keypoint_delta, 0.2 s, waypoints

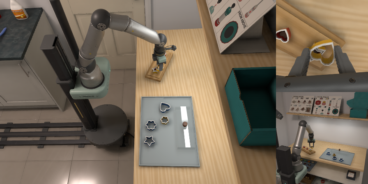R 65 1111 968, 0 100 -1, 26 0 -97, 44. Camera 2087, -6 82 57, 100 7 0

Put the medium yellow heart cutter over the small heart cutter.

R502500545504501493498501512
